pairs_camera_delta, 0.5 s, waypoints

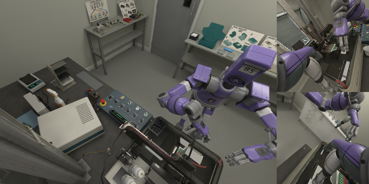R 355 264 787, -14 72 68, 84 45 -30, 96, tips 15 -12 123, 24 106 124, 7 106 125, -10 40 66. L 509 335 657, -22 66 72, 96 0 29, 96, tips 15 12 123, 21 -106 124, 4 -106 125, -13 -107 122. Base. Camera 1855, 5 -64 -77

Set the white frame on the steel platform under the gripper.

done
